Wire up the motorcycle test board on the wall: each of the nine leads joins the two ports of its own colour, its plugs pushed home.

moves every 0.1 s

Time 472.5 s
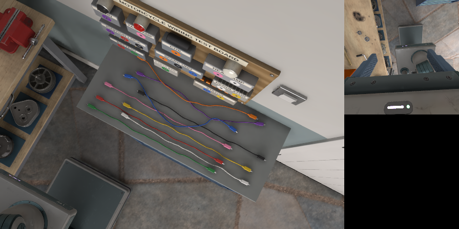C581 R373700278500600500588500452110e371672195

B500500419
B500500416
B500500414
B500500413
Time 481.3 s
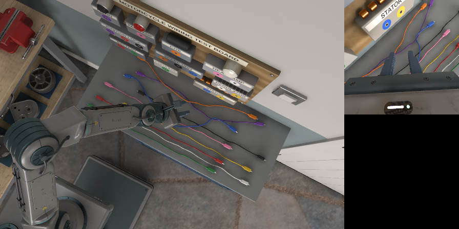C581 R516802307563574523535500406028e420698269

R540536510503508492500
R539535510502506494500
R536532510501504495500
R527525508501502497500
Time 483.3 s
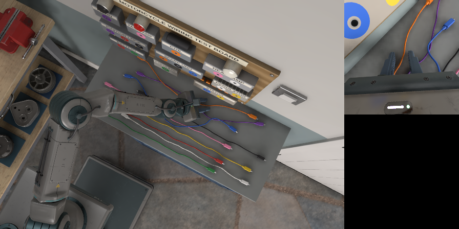C581 R537833315572567519525500403017e429736292

hold
hold
hold
hold
R500493497
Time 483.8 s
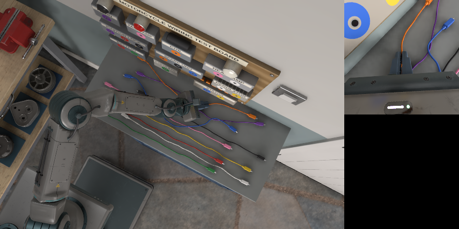C581 R536833316572567519525500403002e428736292

R499485492
R496476480500501500500
R493472468500503500500
R491476456500504500500
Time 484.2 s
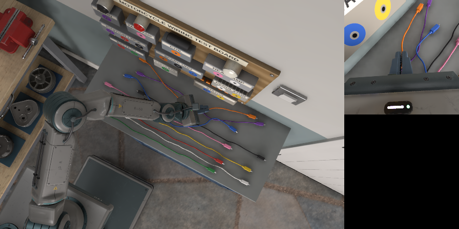C581 R535824308572567517523500403002e427727289

R491484448500505500500
R491494444499505500500
R491502444499505500500
R492514452500504500500e502511506
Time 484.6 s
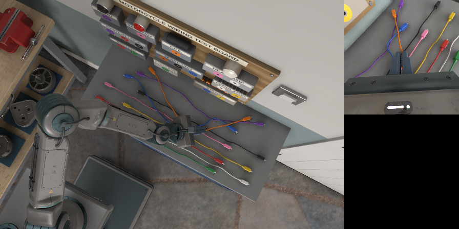C581 R532820288573567513518500402002e425721286

R495525463500504500500
R498526480
R499521493500501500521
R499511500
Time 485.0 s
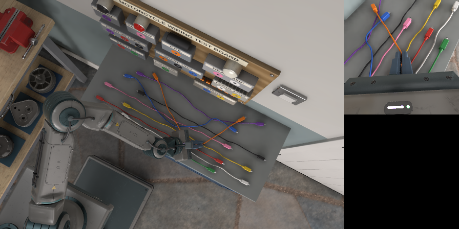C581 R530830275574567510513500401007e427730290

R500504501
hold
R500499500
R500493500
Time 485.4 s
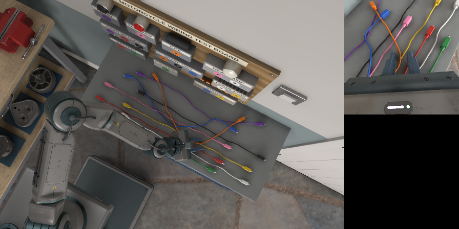C581 R530831275574567510513500401023e427730291

R500485500
R500479500
R500478499
R500485499
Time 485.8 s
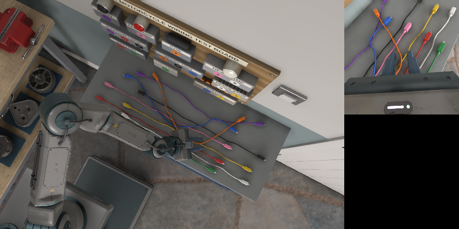C581 R530823275574567510513500401023e426723287

hold
hold
hold
R505500504
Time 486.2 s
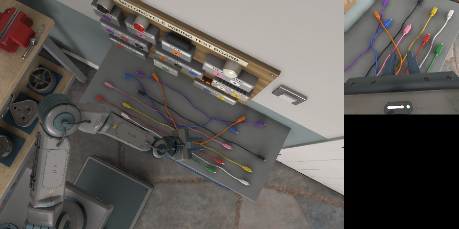C581 R530822275574567510513500401023e426721286

R513500508500498500500
R525500514500494500500e521502494
R536499519500490500500e532501490
R542499523500487500500e540500485
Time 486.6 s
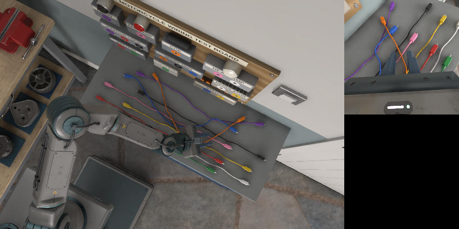C581 R537822280573567514519500402023e434722284

R545498525500486500500e544500481
R546499526500486501500e546502477
R545499526500486501500
R543499525500486500500
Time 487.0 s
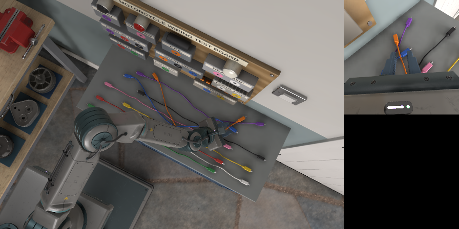C581 R556821291569567528537500407023e453723275

R539499523500488500500
R529499517500492500500
R518499510
R507500505
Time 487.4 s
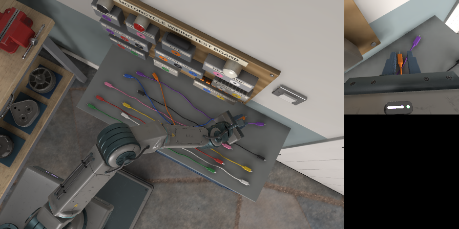C581 R571821299564567537550500414023e466726267

R502500502500499500500
hold
hold
R499505501
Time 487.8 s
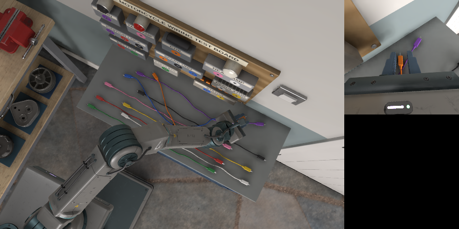C581 R572821300564567538551500414023e467726266

R498512502
R497519503
R498521503
R499518502
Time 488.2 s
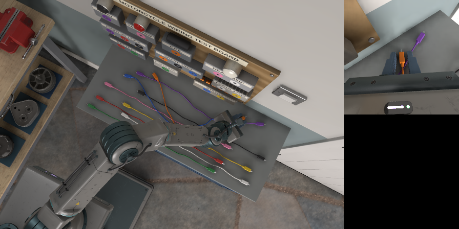C581 R571827301564567538551500414023e467731269

R500513500e499513508
R500506500
hold
hold
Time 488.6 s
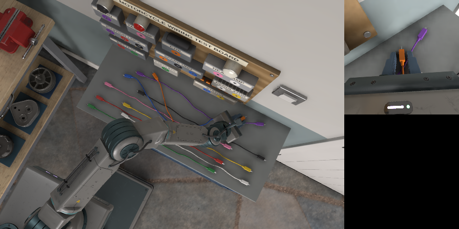C581 R571831301564567538551500414023e467735271

R500500500500500500477
hold
hold
hold
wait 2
